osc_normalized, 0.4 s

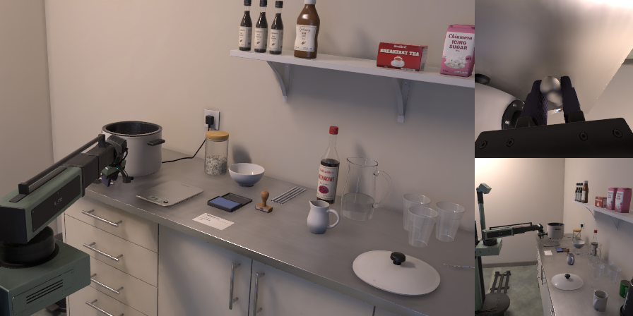R 651 362 29, 16 41 -90, -98 1 -17, 22. Base. Camera -626 -1085 737, 79 53 -30, 57 -82 5

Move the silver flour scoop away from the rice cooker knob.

[-0.127, 0.002, 0.000, 0.000, 0.000, 0.000, 0.66, 0.000, 0.000, 0.000]
